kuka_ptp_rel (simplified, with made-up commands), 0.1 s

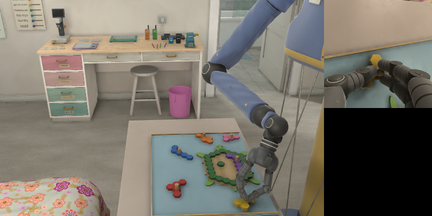R joints 30 24 -91 114 11 -77 117, 497 145 46, 51 23 -83, 75 -59 30, 1, tips 0 -13 176, 15 8 177, -15 13 178. Torso joints 870. Camera 1095 912 833, -31 -85 -43, -94 35 -1

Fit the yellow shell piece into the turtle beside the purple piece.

PTP_REL {A1 -0.06, A2 -0.02, A3 0.23, A4 0.26, A5 -0.12, A6 -0.28, A7 -0.09}
GRIP(0.0)
